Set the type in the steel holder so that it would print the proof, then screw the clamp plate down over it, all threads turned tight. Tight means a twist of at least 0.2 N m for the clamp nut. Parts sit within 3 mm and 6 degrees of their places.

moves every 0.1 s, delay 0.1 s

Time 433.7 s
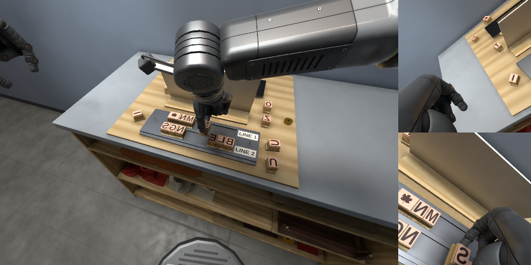C551 R501580321495599485532516593014t515526624i516567625m507545563r490542556l478541551e572511288 L411541319500600499472499404025t515481624i515425625m506457574r490460566l479461559e366540248 E507542

R501503498
hold
R501499499500500501500
hold
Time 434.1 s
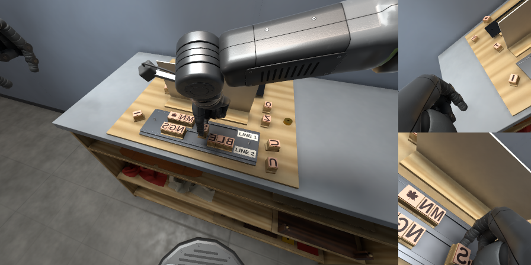C551 R501582321495599485530516594014t515526624i516567625m507545563r490542556l478541551e572512289 L411541319500600499472499404025t515481624i515425625m506457574r490460566l479461559e366540249 E507542

hold
R501505500500501500500
R501511500500502500500
R501514499t502510498r500501500
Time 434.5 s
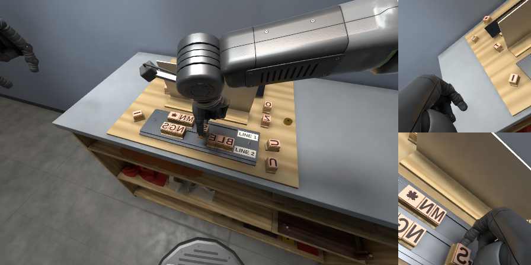C551 R501584321495599484531517594014t515526624i516567625m507545563r490542556l478541551e572513289 L411541319500600499472499404025t515481624i515425625m506457574r490460566l479461559e366540249 E507542

R502513498
R503511498
R503507498
R503503499
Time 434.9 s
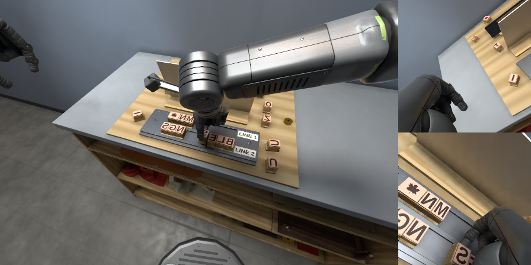C551 R501589321495599484531517593014t516526624i516567625m507545563r490543556l478541551e572516291 L411541319500600499472499404025t515481624i515425625m506457574r490460566l479461559e366540248 E507542

R503500500
R503499501
R502499501
R502500501
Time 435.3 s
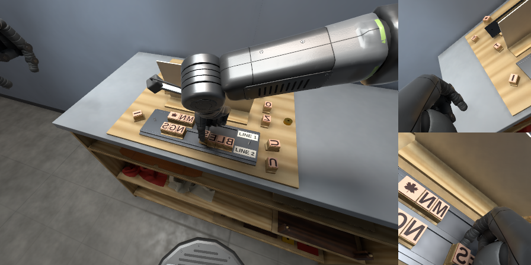C551 R502590322494599484531517594014t516526624i516566625m507545563r490543556l478541551e573516291 L411541319500600499472499404025t515481624i515425625m506457574r490460566l479461559e366540249 E507542

hold
R501500500503500499500
R501501499505500498500
R500501497506500498500
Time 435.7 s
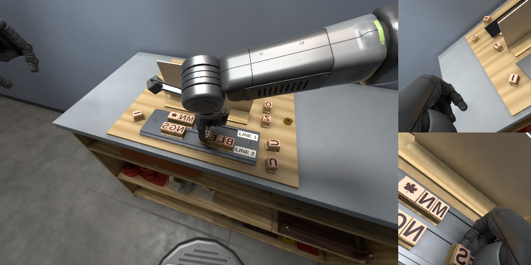C551 R502590322495599486531514594015t516525624i516565625m507545563r490543556l478541551e572517291 L411541319500600500472500404025t515481624i515425625m506457574r490460566l479461559e366540249 E507542

R500501497506500498500t501509498i501494498
R500501496506500498500t500503500i500498500
R499500496506500498500t500499500i500501500
Rt500499500i500501500
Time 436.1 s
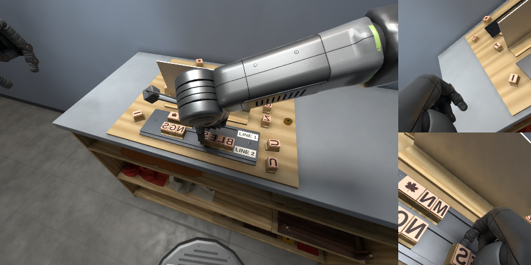C551 R502591321498600495532506595016t516524625i516566625m507545563r490543556l478541551e570515291 L411541319500600499472499404025t515481624i515425625m506457574r490460566l479461559e366540249 E507542

R500499498t500498500i500502500
R501499498t500498500i500502500
Rt500496500i500504500
Rt500498500i500504500m500499504r500499502l500499502
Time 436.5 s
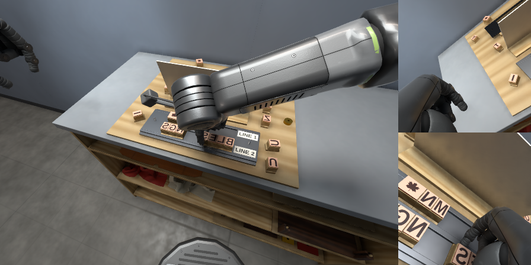C551 R502591321499600497532504595020t516522625i516569625m507545563r490543556l478541551e569514291 L411541319500600499472499404025t515481624i515425625m506457574r490460566l479461559e366540249 E507542

Rm500499507r500500504l500499503
R501494499i500502500m500499507r500499504e497494497 L505499502500502500500
R501485499i499501500m499500506r500497504l501498504 L511499507500505500500
R501471499t499498500i499502500m499500504r500498504 L520498515500509500500
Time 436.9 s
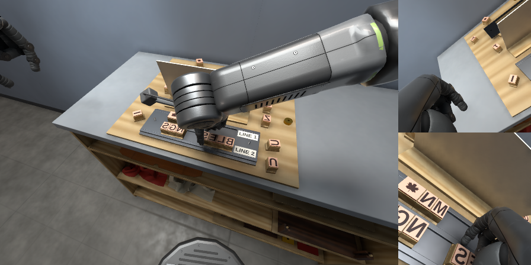C551 R502589320499600497531504595023t515520624i516572625m507543570r490542560l478540554e569513290 L412541320500600499471499404025t515481624i515425625m506457574r490460566l479461559e366540249 E507542

R503457499501498500500t500498500m500500503r500499505l501499503 L530498523500513500500
R508449498501496500500 L537499529500516500500
R514445496500495500500i500501500l500500502e520478480 L541500532501518500500
R521446494500495500500e525479477 L541506532501518500500
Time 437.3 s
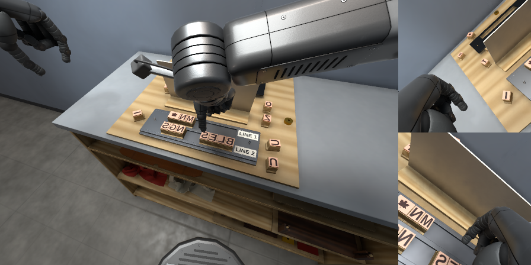C551 R504569320499600497527503596025t515519624i515574625m507543574r490540565l479539558e575505283 L426541332500600499450499414025t515481624i515425625m506457574r490460566l479461559e371531260 E507542

R528448492500495500500 L538516530501519500500
R536455490500495500500 L532529526500519500500
R542461489501495500500 L525539520501519499500
R548468488501495500500 L518547514501518499500e505512514
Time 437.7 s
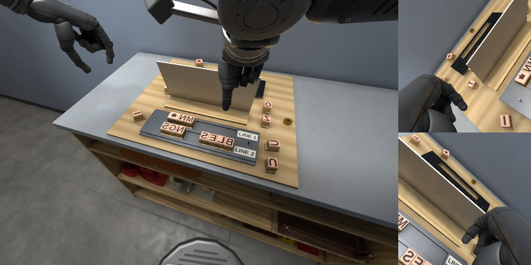C551 R516552318499600498521503598026t515519624i515575625m507543574r490540566l478539559e586501276 L438550343499600499431499428025t515481624i515425625m506457574r490460566l479461559e376529270 E507542

R551475487500495499500 L512550509501518499500e502513509
R554481486500495500500 L509550505501518500500
R556486486500496500500e545518465 L505548502500517500500
R558491486500496500500e545523462 L503542501500515500500
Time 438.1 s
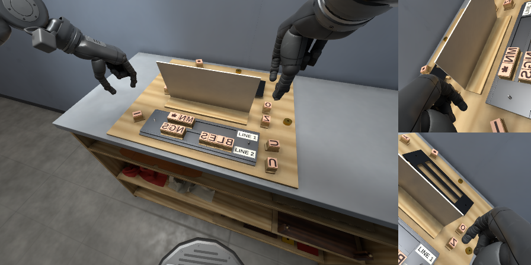C551 R537543313499600499514502599026t515519624i515575625m507543574r490540566l478539559e606504263 L443571347500600500414500448025t515481624i515425625m506457574r490460566l479461559e377535274 E507542

R558495486500495499500e541527462 L502530500500512500500
R557497485500495499500e537530462 L501517499501507500500
R558499485500495500500e533533461 L500508499
R557499486501495500500
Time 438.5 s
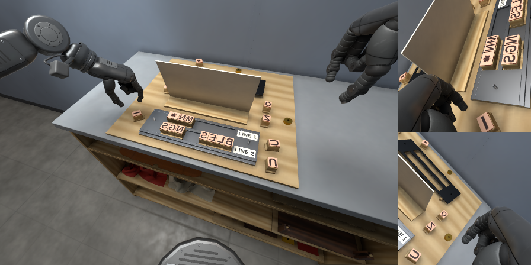C551 R561541307500600499507501600026t515519624i515575625m507543574r490540566l478539559e623514247 L443582347500600500408500461025t515481624i515425625m506457574r490460566l479461559e378539276 E507542

R557499486501495499500 L500499499500500500500
R557500486500496499500
R557499486500496500500
R556499486500495500500
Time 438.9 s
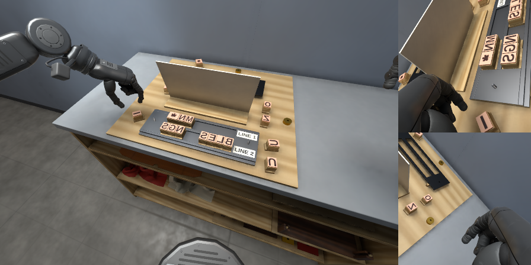C551 R587541302499600500500500600026t515519624i515575625m507543574r490540566l478539559e635533229 L443583348500600500408500462025t515481624i515425625m506457574r490460566l479461559e378540277 E507542

R554499486500495499500 L500498499
R547499488500496499500
R535499491501497499500
R521499494
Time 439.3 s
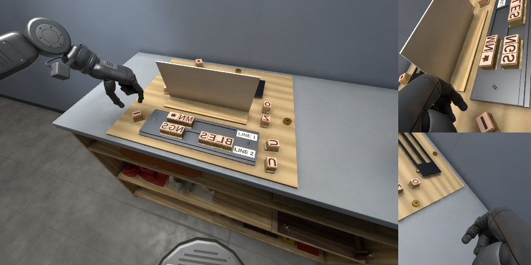C551 R605541298499600500494500600026t515519624i515575625m507543574r490540566l478539559e636540221 L443582348500600500408500462025t515481624i515425625m506457574r490460566l479461559e377540277 E507542

hold
R501498499
hold
hold
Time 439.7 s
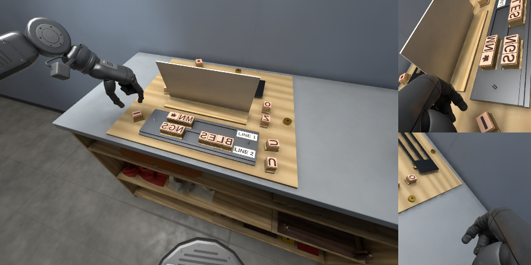C551 R609541297500600500494500600026t515519624i515575625m507543574r490540566l478539559e637542219 L443582348500600500408500461025t515481624i515425625m506457574r490460566l479461559e378540277 E507542

hold
hold
hold
R498499500 L499499499
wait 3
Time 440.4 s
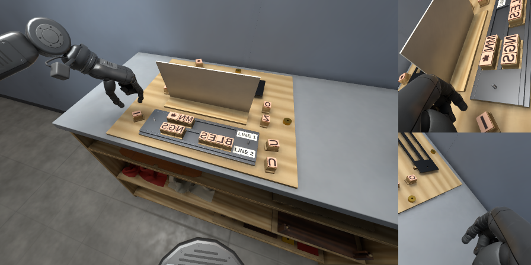C551 R609541297500600500494500600026t515519624i515575625m507543574r490540566l478539559e637542219 L443582348500600500408500462025t515481624i515425625m506457574r490460566l479461559e377540277 E507542

L501508498
L503516496
L503520496
L503518497
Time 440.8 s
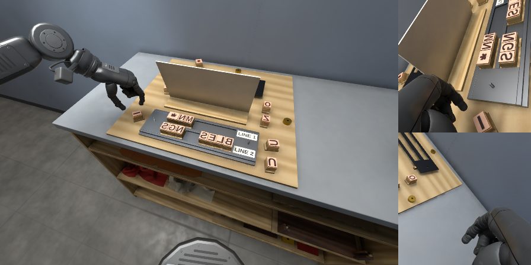C551 R609541297500600500494500600026t515519624i515575625m507543574r490540566l478539559e637542219 L443586347500600500408500462025t515481624i515425625m506457574r490460566l479461559e377541277 E507542

L502515498
L500511499t500497500i500502500
L499507499t500498500i500501500
L500503499t500494499i500505500m500500498r500500498l500500499
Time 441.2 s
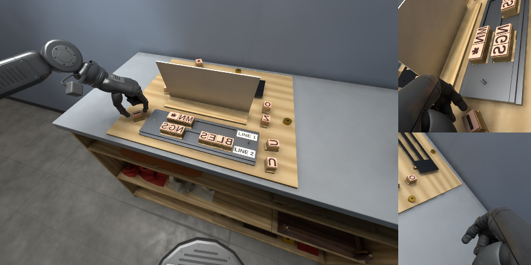C551 R609541297500600500494500600026t515519624i515575625m507543574r490540566l478539559e637542219 L444592347500600500408500462024t515480624i515425625m506457574r490460566l479461559e377543277 E507542

Lt500496500i500503500m500499500r500501500l500501500
Li500503500m500500501r500500501
Lt500498500i500503500r500500501l500500501
Lt499497500
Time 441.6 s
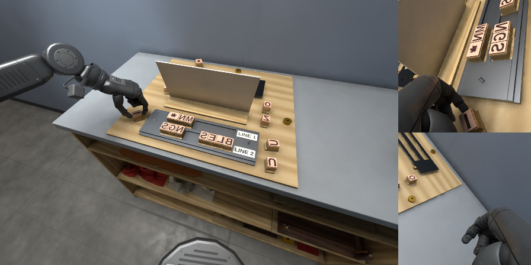C551 R609541297500600500494500600026t515519624i515575625m507543574r490540566l478539559e637542219 L444593347500600500408500461017t516475624i515430625m506457574r490460566l479461560e377544277 E507542

Li499503500
Li500503500
Lt500498500i500502500
Lt501494499i501506499m500500498r500499498l500500498
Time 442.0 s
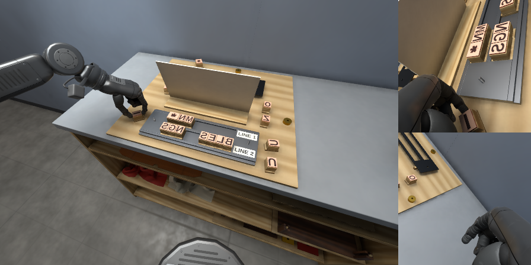C551 R609541297500600500494500600026t515519624i515575625m507543574r490540566l478539559e637542219 L444593347500600500408500461015t515474624i515431625m506457574r490460566l478461560e377543277 E507542

Lt501489497i501510497m500500497r500500497l501500497
Lt501490497m500500497r500500497
Lt501489497i501511497m500500497r500500497l501499497
Li501511498m500500497r500500497
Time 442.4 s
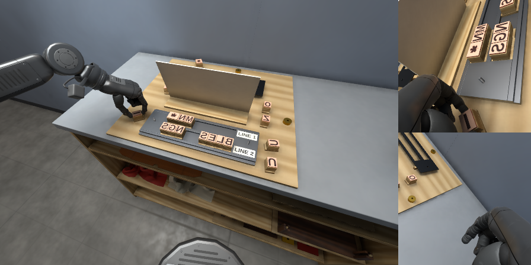C551 R609541297500600500494500600026t515519624i515575625m507543574r490540566l478539559e637542219 L444593347500600500408500461013t515472624i515432625m506457571r490460563l479461557e377543277 E507542

L499498499m500500497r500500497l500500498
L499495499m500500497r500500497l500500498
L499487499
L501479499500499500500m500500497r500499497l500499498
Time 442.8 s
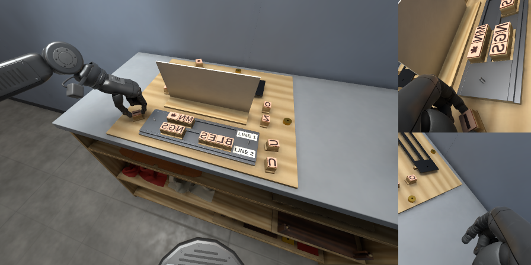C551 R609541297500600500494500600026t515519624i515575625m507543574r490540566l478539559e637542219 L444592346500600500408500462013t515472624i515432625m506457567r490460560l479460554e377543277 E507542

L504472497499496500500e502489501
L510469495498492500500e502484500
L522474489498486501500m500499498r499499499l500499499
L532483484497481502500
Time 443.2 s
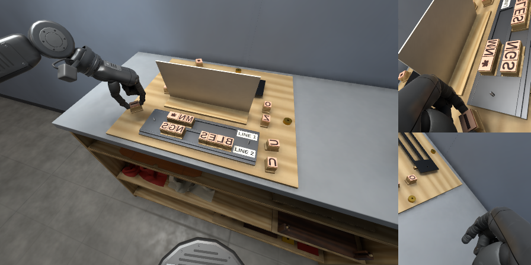C551 R609541297500600500494500600026t515519624i515575625m507543574r490540566l478539559e637542219 L447581345500600498411499454013t515472624i515432625m506457565r490459557l479459552e377539276 E507542

L538491481496480502500
L540494480497479502500m500499499r500499499l500500499
L540497480497479502500e517478513
L540498480497479502500
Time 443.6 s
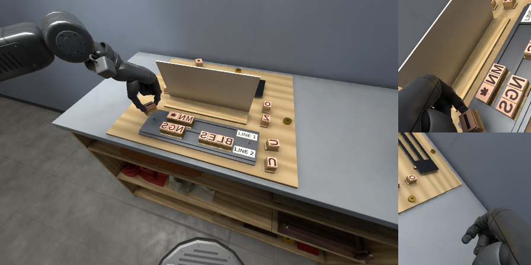C551 R609541297500600500494500600026t515519624i515575625m507543574r490540566l478539559e637542219 L465578337497600493431493428014t515472624i515432625m506455563r490458556l478459551e383530281 E507542

L539499481497479503500
R499499499 L540500480496478503500
L539501481497479503500e540473521
L536503482497480503500
